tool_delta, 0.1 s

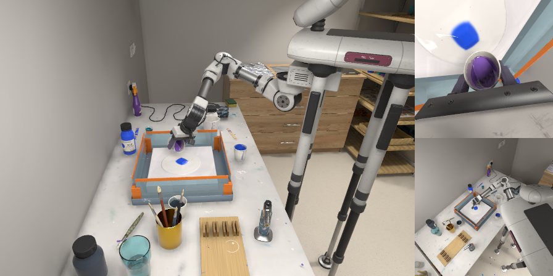R -142 666 1090, -45 86 23, -78 -25 -57, 56. Base. Camera 797, 1 50 87, 100 -1 0

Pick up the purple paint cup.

R503499499497483497498 B500500500
